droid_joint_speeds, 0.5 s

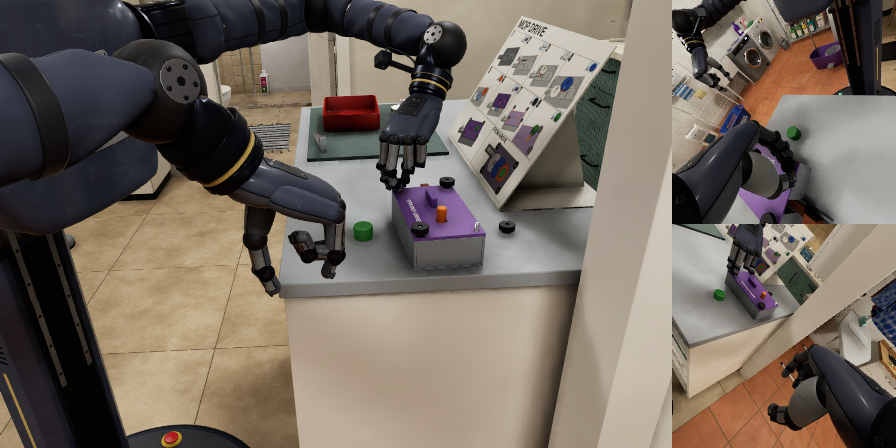R joints 100 54 -96 127 77 -55 32, 453 -107 1007, 0 0 -100, 69 72 0, 27, tips 15 17 124, 15 75 125, 6 43 74, -10 41 66, -21 39 59. L joints 99 66 -106 98 129 -74 -83, 449 281 952, 0 0 -100, 27 96 0, 18, tips 15 -29 124, 24 -62 126, 7 -62 126, -10 -40 66, -21 -39 59. Torso joints 676. Base. Camera 655 -510 1286, -34 83 -45, 93 35 -4

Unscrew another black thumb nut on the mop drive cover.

[0.00, 0.00, 0.00, -0.01, 0.01, 0.00, -0.01, 0.72, 0.000, 0.000, 0.000, 0.000, 0.000, 0.000, 0.000, 0.000, 0.000, 0.000, 0.000, 0.000, 0.000, 0.000, 0.000, 0.15, 0.46, -0.12, 0.68, -1.00, 0.86, 2.12, 0.99, 0.005, -0.026, -0.010, -0.003, 0.011, -0.004, -0.001, 0.010, -0.007, 0.000, 0.001, -0.010, 0.002, 0.000, -0.009, -0.002, 0.000, 0.000, 0.000]
